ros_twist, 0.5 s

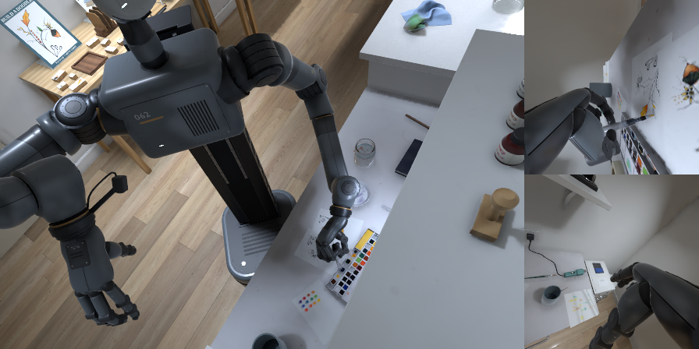R 494 -107 1258, 0 0 -100, 100 0 0, 96, tips 17 -13 122, 29 106 123, 6 107 125, -18 107 121. L 404 293 794, 74 13 -66, -30 94 -15, 1, tips 17 -33 108, 25 -57 109, 6 -44 69, -13 -41 62. Base. Camera 710 230 1796, -56 -9 -82, 17 96 -22

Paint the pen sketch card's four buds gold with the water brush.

right_twist: {linear: {x: 0.000, y: 0.000, z: 0.000}, angular: {x: 0.00, y: 0.00, z: 0.00}}
right_gripper: {position: 0.096}
right_thumb: {thumb_x: 0.000, thumb_y: 0.000, thumb_z: 0.000}
right_index: {index_x: 0.000, index_y: 0.000, index_z: 0.000}
right_middle: {middle_x: 0.000, middle_y: 0.000, middle_z: 0.000}
right_ring: {ring_x: 0.000, ring_y: 0.000, ring_z: 0.000}
left_twist: {linear: {x: 0.011, y: 0.000, z: -0.008}, angular: {x: 0.00, y: 0.00, z: 0.00}}
left_gripper: {position: 0.000}
left_thumb: {thumb_x: 0.000, thumb_y: 0.000, thumb_z: 0.000}
left_index: {index_x: 0.000, index_y: 0.000, index_z: 0.000}
left_middle: {middle_x: 0.000, middle_y: 0.000, middle_z: 0.000}
left_ring: {ring_x: 0.000, ring_y: 0.000, ring_z: 0.000}
cmd_vel: {linear: {x: 0.000, y: 0.000}, angular: {z: 0.000}}
